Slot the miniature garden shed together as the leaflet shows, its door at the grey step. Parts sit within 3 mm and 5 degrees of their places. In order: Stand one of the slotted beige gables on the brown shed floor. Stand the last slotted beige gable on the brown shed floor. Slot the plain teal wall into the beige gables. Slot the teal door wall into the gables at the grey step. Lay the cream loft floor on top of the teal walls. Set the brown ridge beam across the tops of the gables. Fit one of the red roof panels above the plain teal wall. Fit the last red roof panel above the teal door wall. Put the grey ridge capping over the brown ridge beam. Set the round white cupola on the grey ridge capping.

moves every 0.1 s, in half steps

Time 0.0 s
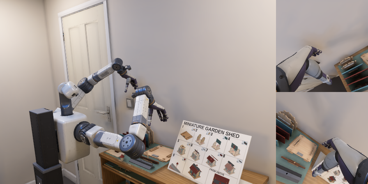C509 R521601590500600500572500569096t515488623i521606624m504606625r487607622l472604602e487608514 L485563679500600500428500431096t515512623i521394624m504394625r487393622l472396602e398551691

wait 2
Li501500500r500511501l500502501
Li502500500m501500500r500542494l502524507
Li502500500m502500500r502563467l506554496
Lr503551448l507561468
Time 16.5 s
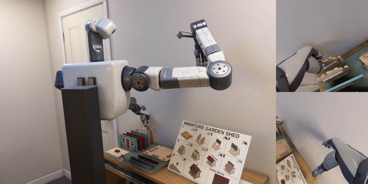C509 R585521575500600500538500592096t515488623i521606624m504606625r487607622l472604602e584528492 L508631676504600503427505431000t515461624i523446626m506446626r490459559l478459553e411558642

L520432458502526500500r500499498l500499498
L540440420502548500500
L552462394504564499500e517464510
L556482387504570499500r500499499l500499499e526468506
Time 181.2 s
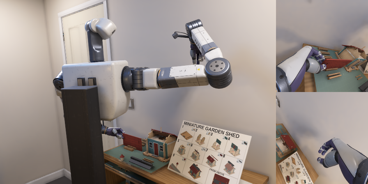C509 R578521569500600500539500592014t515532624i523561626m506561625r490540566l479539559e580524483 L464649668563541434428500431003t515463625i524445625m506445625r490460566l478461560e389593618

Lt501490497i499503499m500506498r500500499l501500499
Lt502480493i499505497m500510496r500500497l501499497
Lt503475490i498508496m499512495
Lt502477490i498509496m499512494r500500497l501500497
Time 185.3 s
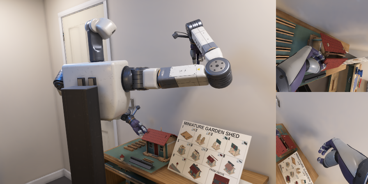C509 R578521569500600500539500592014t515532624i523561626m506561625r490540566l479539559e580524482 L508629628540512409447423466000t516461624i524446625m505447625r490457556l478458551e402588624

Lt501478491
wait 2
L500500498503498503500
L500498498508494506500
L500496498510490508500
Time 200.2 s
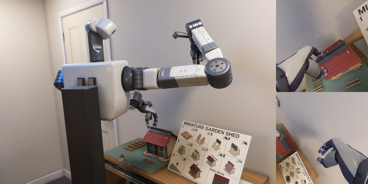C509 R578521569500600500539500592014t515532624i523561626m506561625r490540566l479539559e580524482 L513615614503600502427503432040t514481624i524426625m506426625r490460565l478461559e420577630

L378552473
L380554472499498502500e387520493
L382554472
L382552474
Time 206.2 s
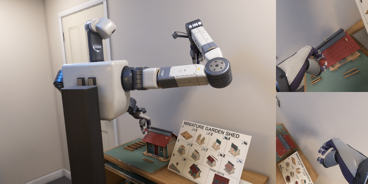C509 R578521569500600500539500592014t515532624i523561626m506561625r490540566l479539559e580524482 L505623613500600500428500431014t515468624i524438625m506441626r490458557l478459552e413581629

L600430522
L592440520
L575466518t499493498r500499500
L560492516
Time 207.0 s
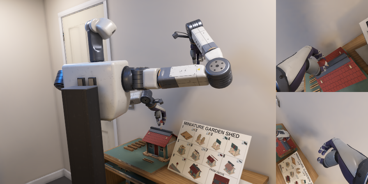C509 R578521569500600500539500592014t515532624i523561626m506561625r490540566l479539559e580524482 L531613619500600500428500431014t514468624i523438625m506441626r490458557l478459552e433575627

hold
hold
hold
L500502500502500500500
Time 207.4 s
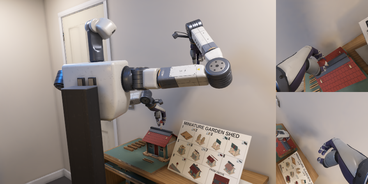C509 R578521569500600500539500592014t515532624i523561626m506561625r490540566l479539559e580524482 L531613618500600500428500431014t514468624i523438625m506441626r490458557l478459552e433575627

L498506499507500496500e495500503
L497510497509500494500e490502502
L497510497507500494500
L500512498503500497500
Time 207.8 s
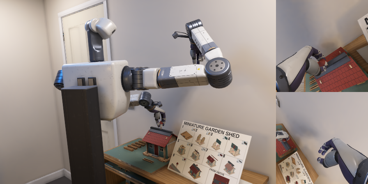C509 R578521569500600500539500592014t515532624i523561626m506561625r490540566l479539559e580524482 L530615618504600505428506431014t514468624i523438625m506441626r490458557l478459552e432575627

L500512498
L500512500
L500512500
L500512502
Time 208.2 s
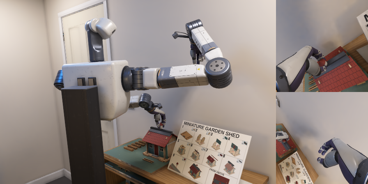C509 R578521569500600500539500592014t515532624i523561626m506561625r490540566l479539559e580524482 L530617618504600505428506431014t514468624i524438625m506441626r490458557l478459552e431576626

L500512500
L500510500
hold
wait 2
Lt500496499i500502499m500502499
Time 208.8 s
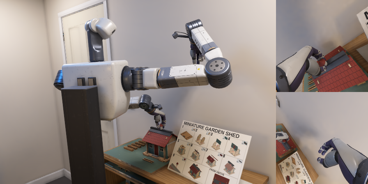C509 R578521569500600500539500592014t515532624i523561626m506561625r490540566l479539559e580524482 L530619618504600505428507431014t514468624i523438625m506441626r490458557l478459552e431577626

L500502500t500501500i500501500m500501500
Lt500502500i500498500m500498500
Lt500504500i500495500m500495500
L500500500t500510500i500489500m500486500r500500502l500500502
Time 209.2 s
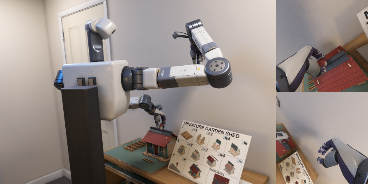C509 R578521569500600500539500592014t515532624i523561626m506561625r490540566l479539559e580524482 L530619618504600505428506431019t514471624i524436625m506439626r490458557l478459552e431577626

Lt500511500i500489500m500486500r500501504l501502503
Lt501507500i500493500r500501503l501502503
Li500498500r500503504l500501502
Lr500502504l500500502
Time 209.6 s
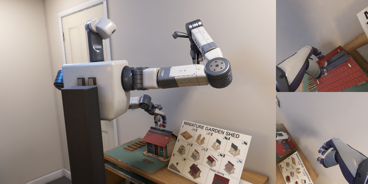C509 R578521569500600500539500592014t515532624i523561626m506561625r490540566l479539559e580524482 L530619618504600505428506431040t515481625i524426625m506425626r490459561l479460555e431577626

L502484500l500500502
L502460500r500500502
L487434499r500500502l500500502
L461420500e479472530
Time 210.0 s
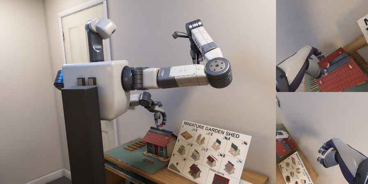C509 R578521569500600500539500592014t515532624i523561626m506561625r490540566l479539559e580524482 L531614618504600505428507431040t515481625i524426625m506425626r490461564l478460557e432575627

L423430499r500499501l500500502e447480536
L390460497r500499501e414494534
L367486494l501500501e389506526
L360498494e379508518
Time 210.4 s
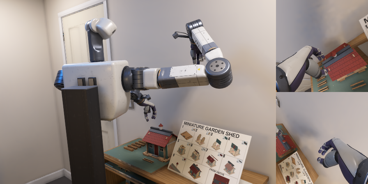C509 R578521569499600500539500592014t515532624i523561626m506561625r490540566l479539559e580524482 L511602618505600506428507431040t515481625i524426625m506425626r490460566l478460559e417573634

L367500494e377504510
L375502494e379498503
L389502495e388492499
L408502494
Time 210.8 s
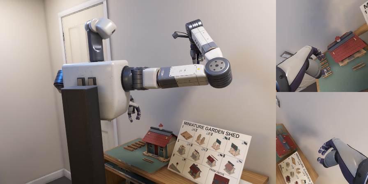C509 R578521569500600500539500592014t515532624i523561626m506561625r490540566l479539559e580524482 L489602617505600506428507431040t515481625i524426625m506425626r490460566l479460559e393573635

L431502495
L452502498
L471502499
hold
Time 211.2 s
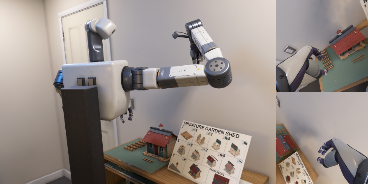C509 R578521569500600500539500592014t515532624i523561626m506561625r490540566l479539559e580524482 L475602617504600505428507431040t515481625i524426625m506425626r490460566l479460559e382572634

hold
hold
hold
hold
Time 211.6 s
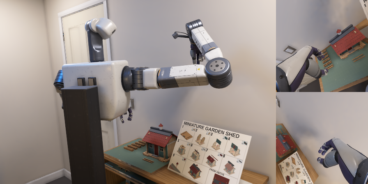C509 R578521569500600500539500592014t515532624i523561626m506561625r490540566l479539559e580524482 L475603616504600505428507431040t515481625i524426625m506425626r490460566l479460559e382572634

hold
hold
hold
hold
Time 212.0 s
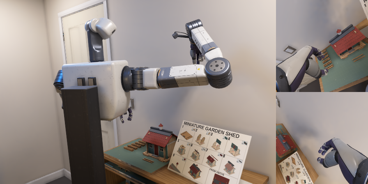C509 R578521569500600500539500592014t515532624i523561626m506561625r490540566l479539559e580524482 L475603617504600505428506431040t515481625i524426625m506425626r490460566l479460559e382572634

hold
hold
hold
hold
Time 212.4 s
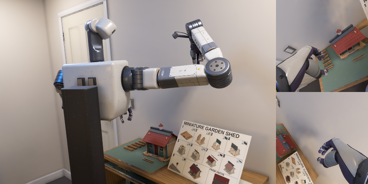C509 R578521569500600500539500592014t515532624i523561626m506561625r490540566l479539559e580524482 L475603617504600505428506431040t515481625i524426625m506425626r490460566l479460559e382572634

done
